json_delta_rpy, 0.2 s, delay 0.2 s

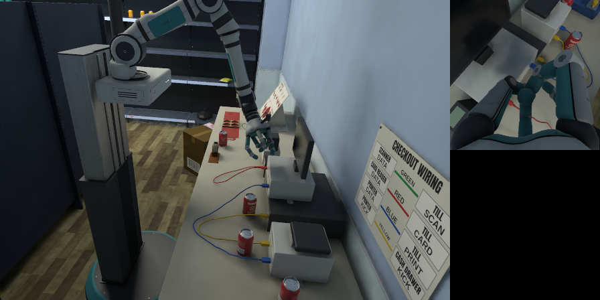R 624 -65 237, 40 -58 -71, -81 13 -56, 38, tips 0 16 121, 19 -10 106, 26 34 147, 14 -17 89, -41 -13 146. Base. Camera 516 -1066 760, -5 88 -46, 99 9 5

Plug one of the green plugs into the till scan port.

{"arm": {"position": {"x": 0.1, "y": -0.1, "z": 0.0}}, "base": {"forward": -2.9, "left": 54.1, "turn_left": 0.1}}
